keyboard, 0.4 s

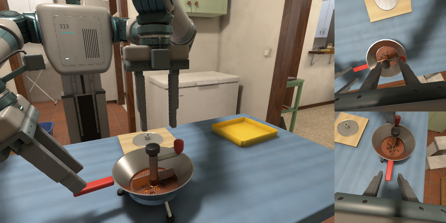R -176 233 313, 44 86 24, 47 0 -88, 48. L -22 169 414, 1 100 -6, 96 1 29, 56. Base. Camera 346, 0 32 95, 100 1 0

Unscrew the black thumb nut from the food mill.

R> a1 L> a8 f2 s16 i2 e5
